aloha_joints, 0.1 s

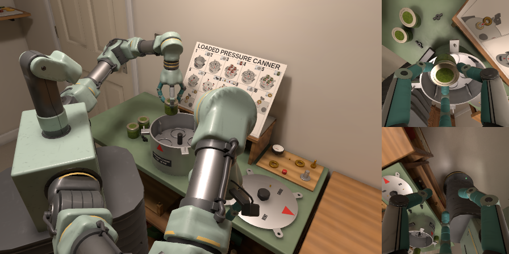R joints 157 65 -114 115 -109 148 14, 295 -353 328, 0 0 -100, -93 36 0, 59, tips 0 -38 146, 32 19 146, -32 19 146. L joints 113 53 -88 107 -119 133 22, 436 280 224, 0 0 -100, 97 23 0, 50, tips 0 33 146, 29 -18 146, -28 -16 146. Torso joints 317. Base. Camera 113 -636 771, 34 75 -57, 92 -39 4
[1.978, 0.920, -1.533, 1.874, -2.081, 2.323, 0.385, 0.35, 0.000, 0.033, 0.146, 0.029, -0.018, 0.146, -0.028, -0.016, 0.146, 2.737, 1.136, -1.985, 2.009, -1.902, 2.581, 0.243, 0.41, 0.000, -0.038, 0.146, 0.032, 0.019, 0.146, -0.032, 0.019, 0.146, 0.317, 0.000, 0.000, 0.000]

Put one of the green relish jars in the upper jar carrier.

[1.895, 0.747, -1.467, 1.770, -2.123, 2.318, 0.747, 0.25, 0.000, 0.002, 0.132, -0.009, 0.005, 0.123, 0.010, 0.005, 0.122, 2.739, 1.137, -1.985, 2.011, -1.902, 2.582, 0.243, 0.42, 0.000, -0.038, 0.146, 0.033, 0.019, 0.146, -0.033, 0.019, 0.146, 0.317, 0.000, 0.000, 0.000]
